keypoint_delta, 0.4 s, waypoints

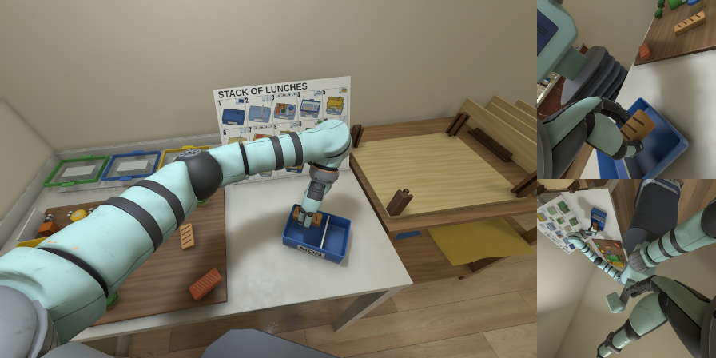R 456 -60 -127, -69 -41 59, -59 80 -12, 81, tips 13 -10 103, 18 89 104, 3 90 105. L 83 490 306, 3 100 9, 37 -10 92, 29, tips 13 -19 104, 20 -61 105, 6 -61 105. Base. Head 16 42. Camera 570, -3 75 66, 100 4 0

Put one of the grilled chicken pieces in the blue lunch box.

R500500500499499500499500500 L501505500497502488508500515t501489498i499505499m500505499 B500500499 E497497
